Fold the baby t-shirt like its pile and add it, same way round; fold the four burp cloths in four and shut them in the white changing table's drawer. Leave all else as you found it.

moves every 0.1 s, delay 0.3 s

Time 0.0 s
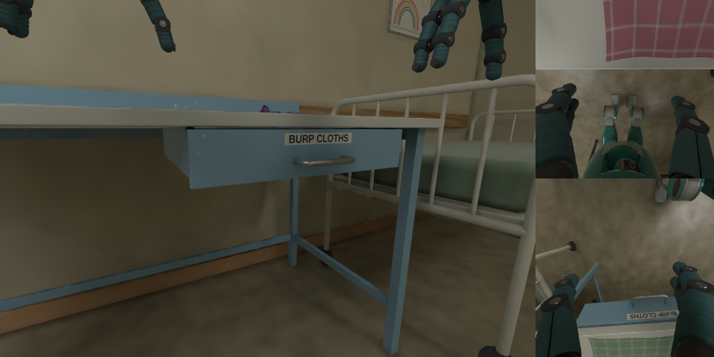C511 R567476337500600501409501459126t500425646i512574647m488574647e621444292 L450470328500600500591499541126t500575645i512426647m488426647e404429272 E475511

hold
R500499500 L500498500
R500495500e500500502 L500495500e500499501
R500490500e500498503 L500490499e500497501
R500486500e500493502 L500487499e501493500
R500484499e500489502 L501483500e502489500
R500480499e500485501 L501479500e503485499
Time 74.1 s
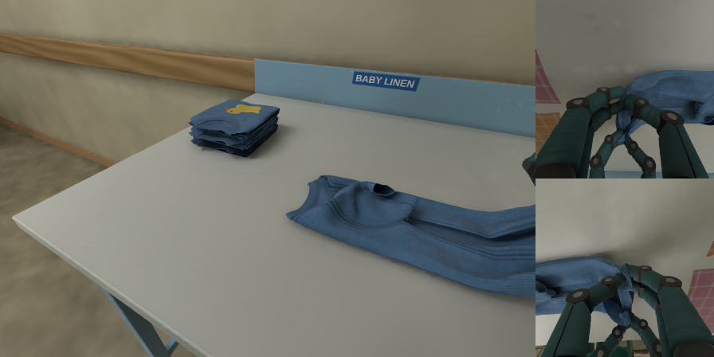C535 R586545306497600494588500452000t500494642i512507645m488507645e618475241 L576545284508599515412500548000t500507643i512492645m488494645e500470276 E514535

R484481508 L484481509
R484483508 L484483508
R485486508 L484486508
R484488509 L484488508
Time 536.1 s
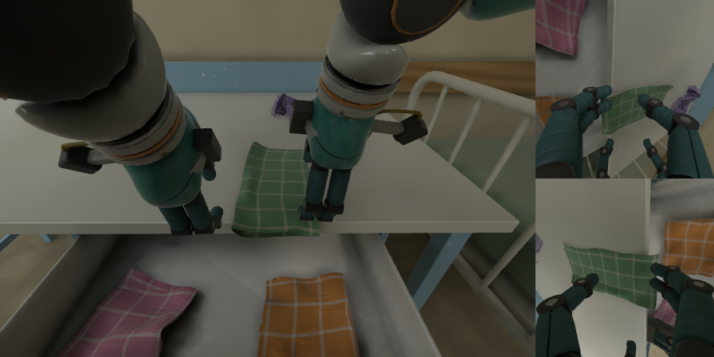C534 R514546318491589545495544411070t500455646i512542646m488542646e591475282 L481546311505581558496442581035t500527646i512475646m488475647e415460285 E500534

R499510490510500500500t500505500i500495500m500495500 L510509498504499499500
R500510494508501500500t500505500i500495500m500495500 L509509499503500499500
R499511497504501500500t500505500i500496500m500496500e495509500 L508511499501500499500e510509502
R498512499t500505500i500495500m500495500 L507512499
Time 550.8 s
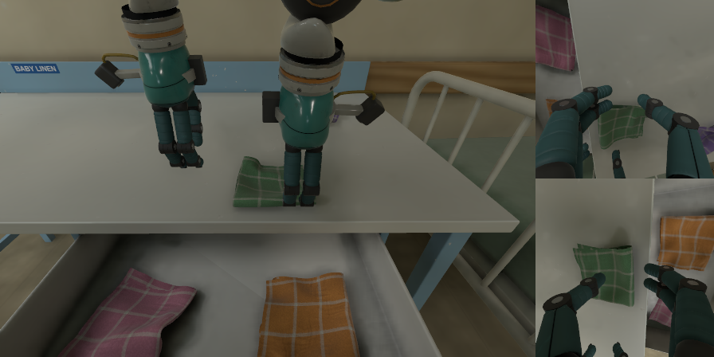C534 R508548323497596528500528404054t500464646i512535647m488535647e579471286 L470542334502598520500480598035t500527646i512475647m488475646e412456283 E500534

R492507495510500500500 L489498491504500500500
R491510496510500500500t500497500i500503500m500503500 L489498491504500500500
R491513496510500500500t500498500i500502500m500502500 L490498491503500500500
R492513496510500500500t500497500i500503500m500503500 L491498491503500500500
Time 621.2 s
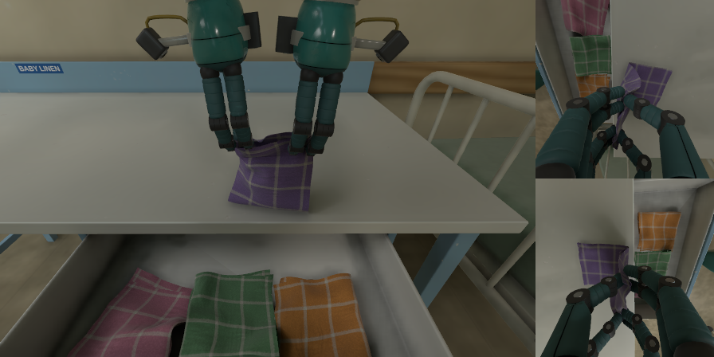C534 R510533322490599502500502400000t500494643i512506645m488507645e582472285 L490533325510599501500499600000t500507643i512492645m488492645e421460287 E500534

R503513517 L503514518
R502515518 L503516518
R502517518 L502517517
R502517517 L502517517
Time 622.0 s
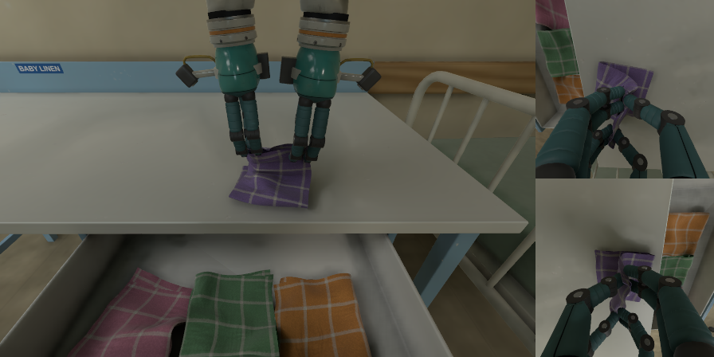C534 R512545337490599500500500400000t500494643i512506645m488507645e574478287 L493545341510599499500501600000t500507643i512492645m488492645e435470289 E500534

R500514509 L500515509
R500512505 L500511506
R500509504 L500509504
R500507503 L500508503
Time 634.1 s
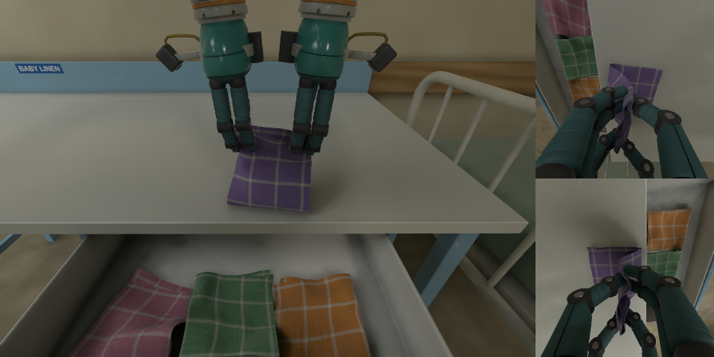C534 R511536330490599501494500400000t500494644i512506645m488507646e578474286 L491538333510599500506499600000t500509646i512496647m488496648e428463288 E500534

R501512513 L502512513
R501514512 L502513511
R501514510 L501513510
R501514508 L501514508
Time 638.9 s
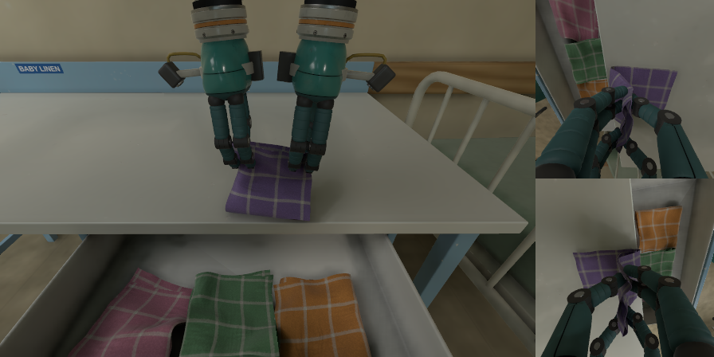C534 R511541326490599496490495401000t500494644i512506645m488507646e579477285 L491542329510599493511506599000t500509646i512496647m488496648e428465288 E500534

R502513515 L502513514
R501513513 L501513513
R501513511 L501513511
R501512509501499500500 L501511508501499500500
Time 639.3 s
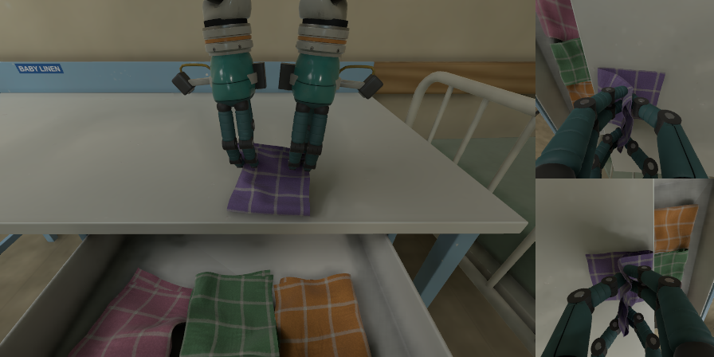C534 R512546333490599496490495401000t500494644i512506645m488507646e574479286 L491547336509599494511505599000t500509646i512496647m488496648e434469289 E500534

R500511506502499500500 L501510506502499500500
R500510505503499500500 L500509505503499500500
R501509504 L500509504503499500500
R500508503502500500500 L500508503503499500500
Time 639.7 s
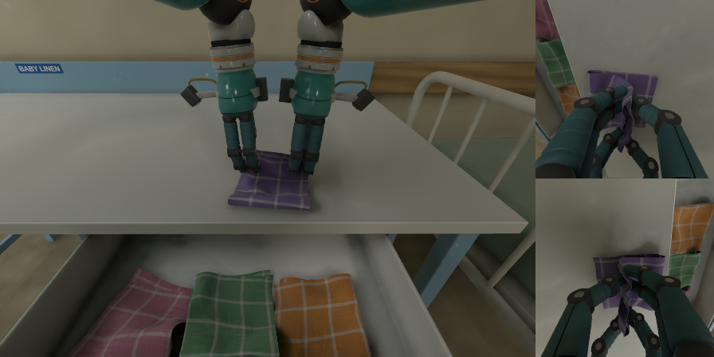C534 R512552338490599496491495401000t500494644i512506645m488507646e569482286 L491552340510599494510505599000t500509646i512496647m488496648e440474288 E500534

R500508503503500500500 L500507503502498500500
hold
hold
Rm500493497
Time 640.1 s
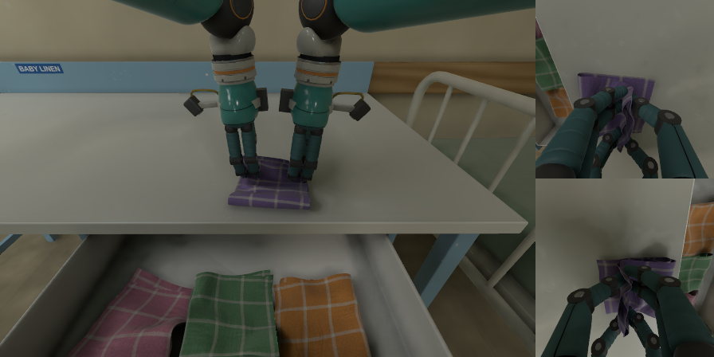C534 R512555340490599500491499400000t500494644i512506645m488507646e569483286 L492556342510600498509501600000t500509646i512496647m488496648e440476288 E500534

hold
Rm500494497 L500500501
R500501501t500503498i500497498m500496498 Lt500490495i500506497m500507496
R500500502t500497501i500502500m500502500 L500500502t500495497i500501498m500501497
R500500502t500490502i500508501m500508501 L500500502t500506499i500490500m500490499
R500500502t500491502i500507501m500507501 L500500502t500501499i500496500m500496499
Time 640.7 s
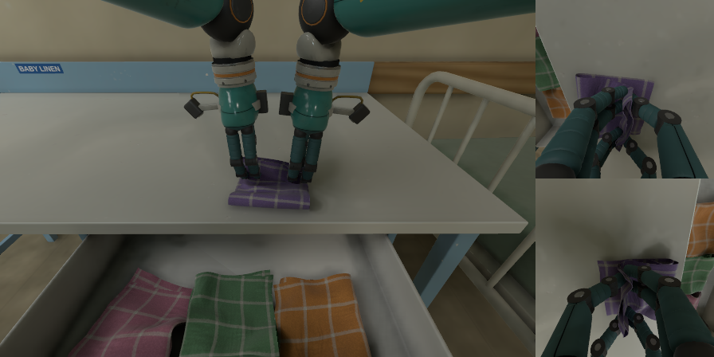C534 R512556340490599501491500400000t500494643i512507646m488507646e569484286 L492556342510600499508500600000t500509646i512496647m488496648e441476288 E500534

R500500502t500490501i500509501m500509501 L501500502t500509500i500488500m500488500
R500499502t500496500i500504500m500504500 L501500502t500503500i500495500m500495500
R500500502t500493500i500507500m500507500 Lt500510500i500490500m500490500
R500499502t500496500i500504500m500504500 L500499502t500504500i500496500m500496500
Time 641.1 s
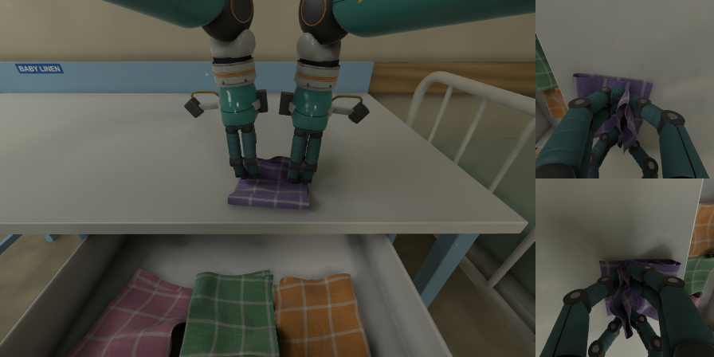C534 R512556341490599501491500400008t500487645i512512646m488512646e568484286 L491556343510600499508500600004t500511645i512491647m488491647e441477288 E500534

R500495503t500491500i500509500m500509500 L500495503t500511500i500489500m500489500
R500489504 L500490503t500508500i500492500m500492500
R500486504 L499486504
R500486504 L500486504
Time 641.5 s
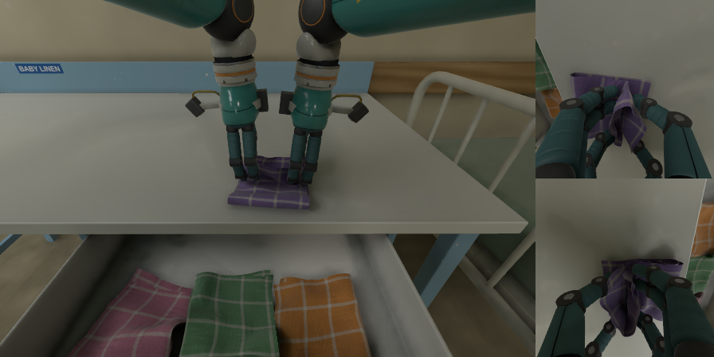C534 R512556342490599501492500400023t500479645i512519646m488519647e567484286 L492556344510600499508500600020t500519645i512482647m488482647e442477288 E500534

R500487504 L500487504
R500489503 L500489503
R500493502 L500493502
hold
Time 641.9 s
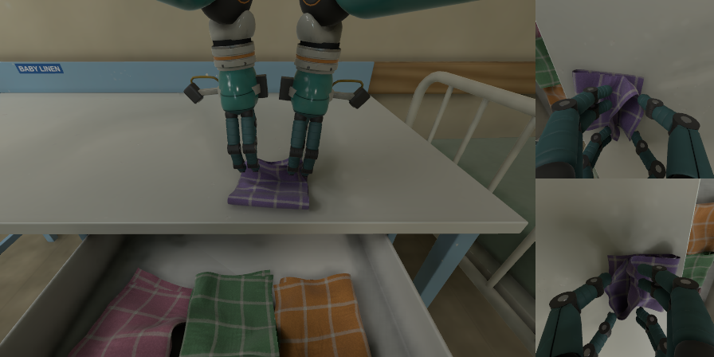C534 R512551343490599501491500400036t500473645i512526646m488526647e567481287 L492551346510600499508500600036t500527645i512475647m488475647e443474288 E500534

hold
hold
R498500493503499499500t500498500i500502500m500502500 L493497496503500500500t500502500i500498500m500498500
R497500484506498497500t500496500i500504500m500504500 L486495491505499501500
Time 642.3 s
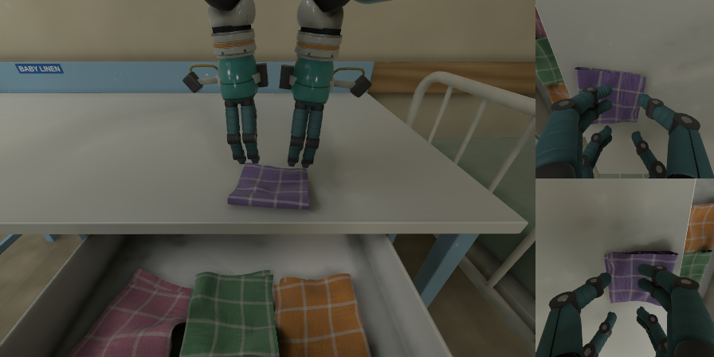C534 R512548344490599501492500400036t500473645i512526646m488526647e567479287 L492548346510600499508500600036t500527645i512474647m488474647e443473289 E500534

R497500479508498497500 L481494487506498502500i500498500
R496500478508499498500t500496500i500504500m500504500 L481495486505498502500
R497501477507499498500i500503500m500503500 L480494486505498502500
R496501476507499498500t500496500i500504500m500504500 L480493487505498502500
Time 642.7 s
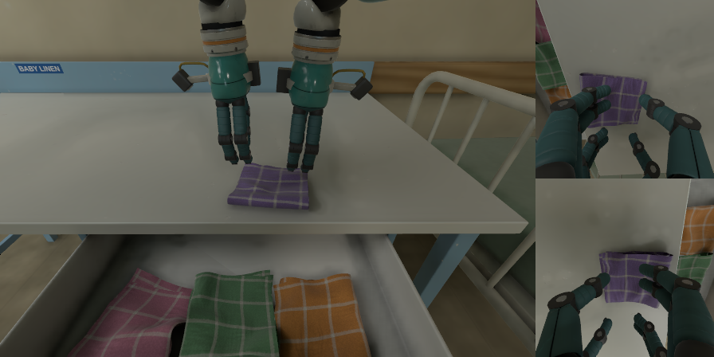C534 R511548340493599507493506400041t500470645i512528646m488528647e570479287 L488546344508600504507495600039t500529645i512473647m488473647e436470289 E500534

R496500476507499497500 L480493486505498502500
R496500478507498497500t500496500i500504500m500504500 L480494486505498502500
R496500481507498498500e504495500 L480494486505498502500
R496500482507499498500t500496500i500504500m500504500 L481494487505498502500
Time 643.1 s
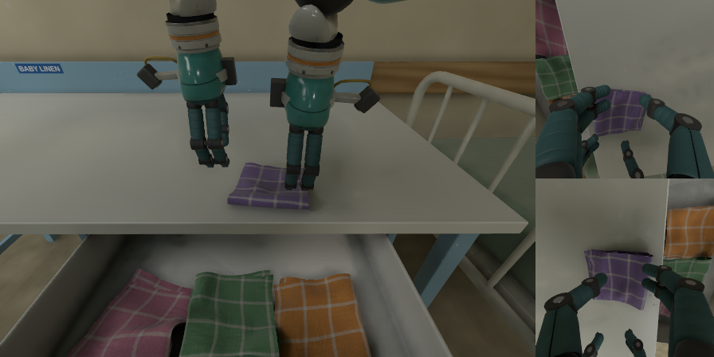C534 R510548330495598519495518402049t500466645i512532646m488532647e578478286 L479543338505599513504487599040t500529645i512472647m488472647e422464287 E500534

R495500485508499497500 L483495488505498502500
R494501489508498497500t500497500i500504500m500504500 L484495489505498502500t500502500i500497500m500497500e484488492
R493502492508499498500 L485496489505499501500e485489492
R492504493509500500500t500497500i500504500m500504500 L486496490504499500500t500502500i500498500
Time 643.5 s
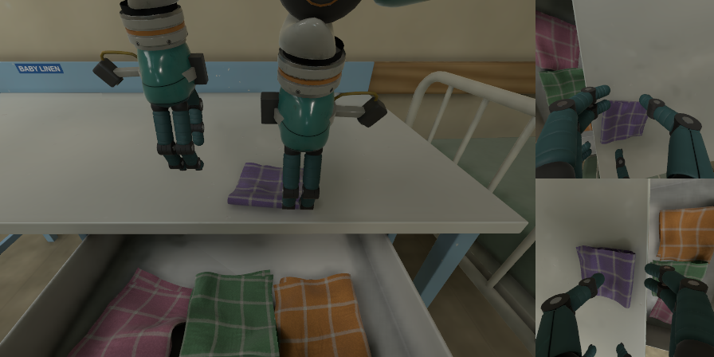C534 R508547322498596529498529404057t500462645i512536646m488536647e580476285 L471541332502598521501479598040t500529645i512472647m488472647e412458283 E500534

R490507494510500500500 L487497491504500500500
R490510495510500500500t500497500i500503500m500503500 L487497491504500500500
R489512496510500500500 L488497491504500500500
R490514497510500500500t500497500i500503500m500503500 L488497492503500500500
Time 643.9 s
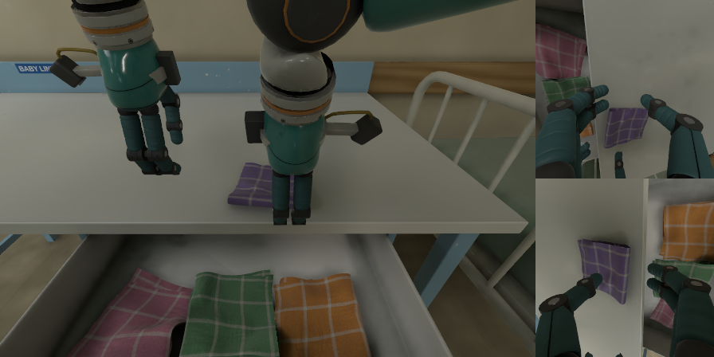C534 R505549318500591542500542409064t500459645i512540646m488540647e578477286 L464539328500596528500472596044t500531645i512470647m488470647e405454280 E500534

R492514497510499500500 L489498492503500500500
R494513498509499500500t500497500i500502500m500502500 L490498492504500500500
R497513500507500500500t500498500 L490498493504500500500
R499514502505500500500i500502500m500502500 L491498494503500500500
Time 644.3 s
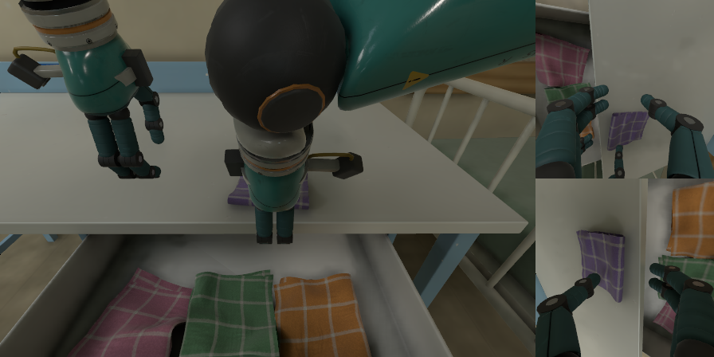C534 R500554317500584555500555416069t500456645i512543646m488543647e573483286 L459538324500594533500467594045t500531645i512470647m488470647e398452276 E500534

R500513503503500500500 L495499496502500500500
R500512504503500500500i500501500m500501500
R501511504
R501510503
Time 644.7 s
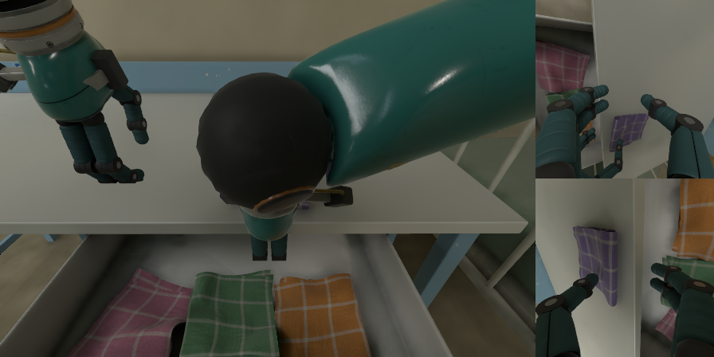C534 R499560317500578563500563422073t500454645i512544646m488544647e570488285 L455537321501592539500461592045t500531645i512470647m488470647e393452272 E500534

R500508503e497501500
R500508502
R500507502
R500506501
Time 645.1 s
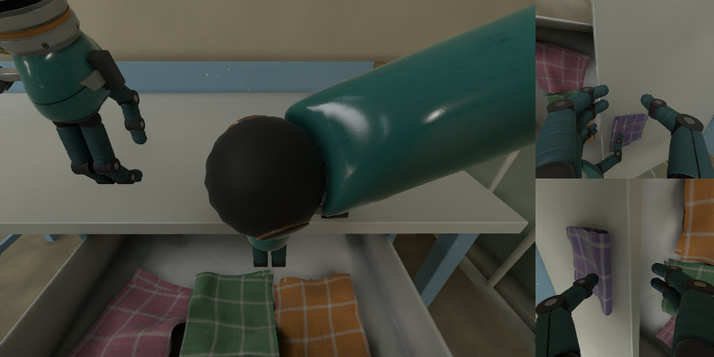C534 R499564319500577564500564423073t500454645i512545646m488545647e569492284 L455537321500592539500461592045t500531645i512470647m488470647e393452272 E500534

R500504501
hold
hold
Rt500502501
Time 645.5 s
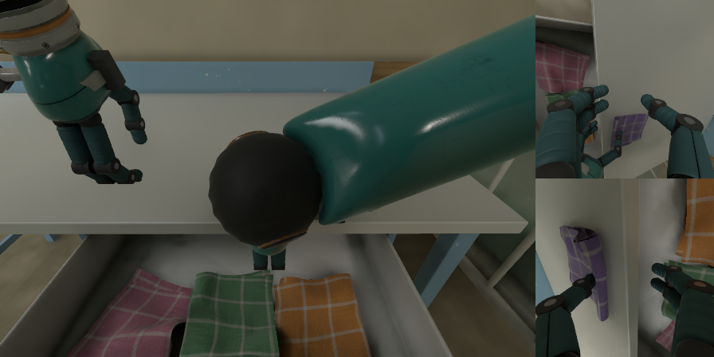C534 R499567320500576565500565424075t500453645i512545646m488545647e568492284 L455537321500592539500461592045t500531645i512470647m488470647e393452272 E500534

hold
R500501497t500503501
R501501493
R501501490t500504500
R500501489t500505500
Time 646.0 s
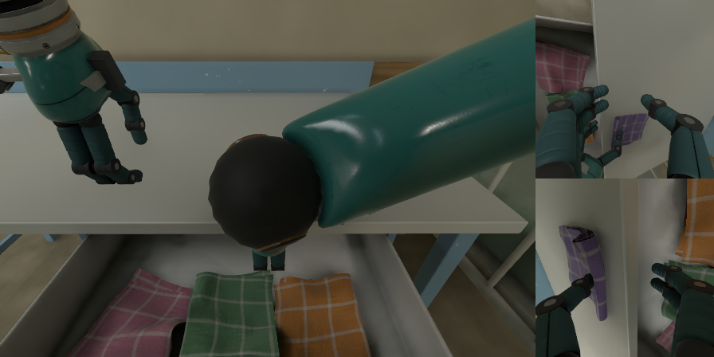C534 R499567320500576565500565424076t500452646i512545646m488545647e568493284 L455537321500592539500461592045t500531645i512470647m488470647e393452272 E500534

R500501489
R500501489t500506500
R500501489
R500501489t500506500
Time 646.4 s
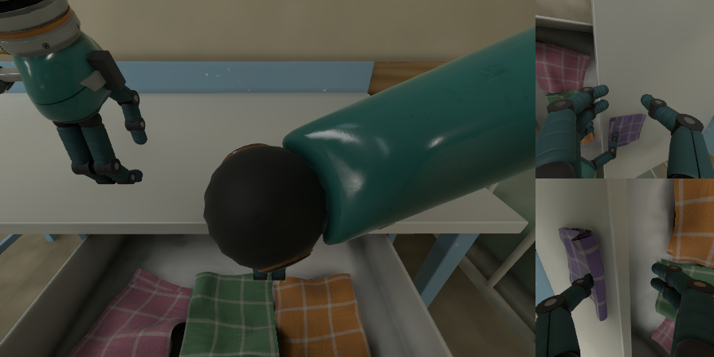C534 R499567316500576565500565424076t500452646i512545646m488545647e568494283 L455537321500592539500461592045t500531645i512470647m488470647e393452272 E500534

R501501489t500506500
R501502489
R501502491t500506500
R500502491
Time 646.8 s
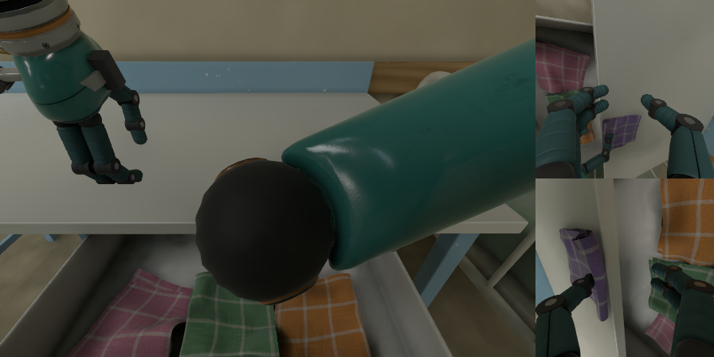C534 R499567311500576565500565424075t500453646i512545646m488545647e568495283 L455537321500592539500461592045t500531645i512470647m488470647e393452272 E500534

hold
hold
Rt500506499
hold
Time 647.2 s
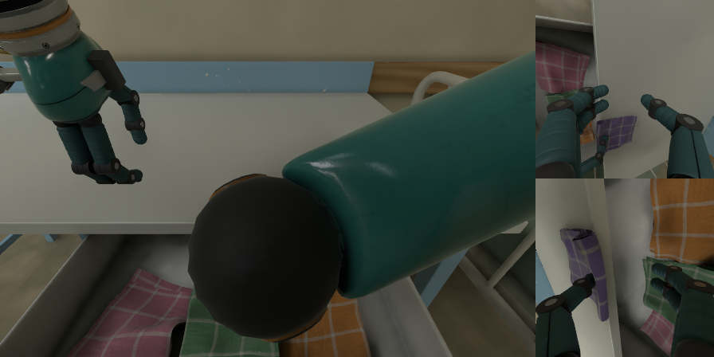C534 R499567308500576565500565424075t500453646i512545646m488545647e568496282 L455537321500592539500461592045t500531645i512470647m488470647e393452272 E500534

R500501499t500504500i500499500
R500498500t500506500i500496500m500496500
R500495501t500501500m500497500
R501494502t500504500i500498500
R500495502t500508500i500494500m500494500
R500497502t500501500i500499500m500499500
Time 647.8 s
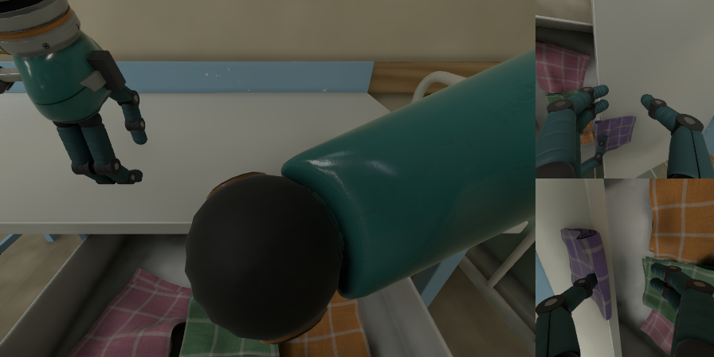C534 R499566308500576565500565424070t500456645i512543646m488543647e568496282 L455537321500592539500461592045t500531645i512470647m488470647e393452272 E500534

R500497503t500505500i500495500m500495500
R500498503e499495502
R500498503t500503500i500498500m500498500
R500498503t500508499i500494499m500494499
